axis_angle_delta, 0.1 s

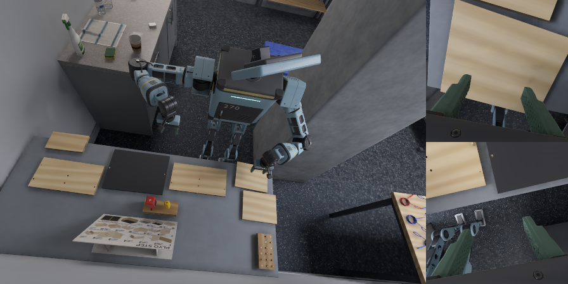R 291 -385 1077, 8 0 -100, 1 -100 0, 70. L 366 197 869, 3 0 -100, 0 -100 0, 70. Base. Camera 871 -241 2058, -49 9 -87, -8 98 15

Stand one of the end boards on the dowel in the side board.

right position: 0.0 0.0 0.0
left position: 0.6 0.0 -1.1; rotation: 0.29 0.96 0.00 0.7
base: 0.0 0.0 0.0
